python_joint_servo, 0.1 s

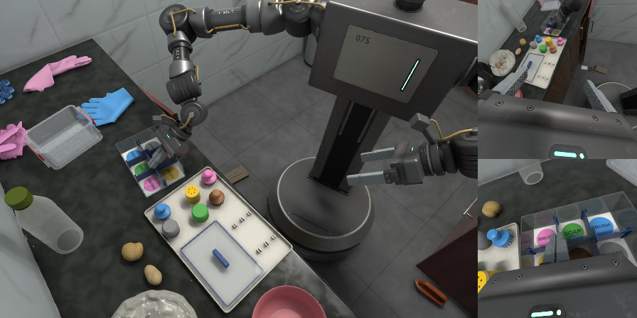R joints 56 71 -77 116 -35 -62 -54, 556 -487 51, 73 -33 -60, -41 -91 0, 1. L joints 83 42 -55 135 -64 1 -99, 433 61 283, 18 -78 -59, -92 7 -38, 110. Torso joints 691. Camera 896 26 848, -50 -30 -81, -51 86 0
right.servo_j([0.984, 1.238, -1.347, 2.028, -0.603, -1.077, -0.934])
right.gripper.move(0.001)
left.servo_j([1.444, 0.729, -0.968, 2.352, -1.109, 0.022, -1.725])
left.gripper.move(0.110)
torso.move(0.691)

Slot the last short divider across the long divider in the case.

right.servo_j([0.979, 1.238, -1.352, 2.022, -0.582, -1.073, -0.949])
right.gripper.move(0.000)
left.servo_j([1.446, 0.726, -0.969, 2.348, -1.110, 0.023, -1.726])
